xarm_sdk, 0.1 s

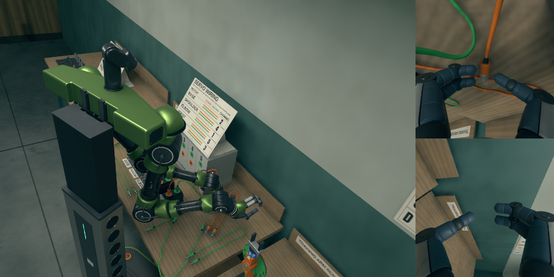R 395 -549 256, 84 -53 -11, 10 -5 99, 30, tips 0 -24 129, 12 23 130, -12 23 130. L 452 -296 24, 2 -19 -98, 95 31 -4, 28, tips 0 23 130, 12 -22 130, -12 -22 130. Base. Camera -630 -850 1359, 69 43 -59, 59 -80 11
right.set_servo_cartesian([394.9, -549.3, 255.9, 96.6, 0.7, 57.6])
right.set_gripper_position(202)
right.move_thumb(0.0, -24.0, 129.0)
right.move_index(11.5, 23.1, 130.5)
right.move_middle(-11.5, 23.0, 130.3)
left.set_servo_cartesian([451.8, -296.1, 23.8, -177.5, 10.8, 108.8])
left.set_gripper_position(187)
left.move_thumb(0.0, 23.3, 129.6)
left.move_index(11.5, -21.6, 130.4)
left.move_middle(-11.5, -21.6, 130.4)
base.move(0.0, 0.0, 0.0)

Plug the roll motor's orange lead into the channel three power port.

right.set_servo_cartesian([395.0, -549.4, 255.7, 96.5, 0.7, 57.6])
right.move_thumb(0.0, -23.9, 128.6)
right.move_index(11.5, 23.8, 130.0)
right.move_middle(-11.5, 23.1, 130.3)
left.set_servo_cartesian([450.5, -295.1, 4.3, -177.9, 10.7, 108.3])
left.set_gripper_position(186)
left.move_thumb(0.0, 23.2, 129.7)
left.move_index(11.5, -21.5, 130.5)
left.move_middle(-11.5, -21.5, 130.5)
base.move(0.1, -0.1, 0.0)
